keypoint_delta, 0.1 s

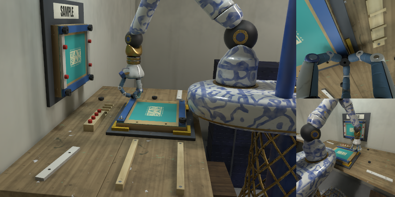R -56 334 1217, 0 100 1, -54 -1 84, 20, tips 0 -19 132, 16 7 132, -15 11 132. Base. Camera 384, 1 27 96, 100 -3 0

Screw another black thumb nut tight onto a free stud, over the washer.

R501500501481501508519501491t500512492i483494488m515488487 B500500500
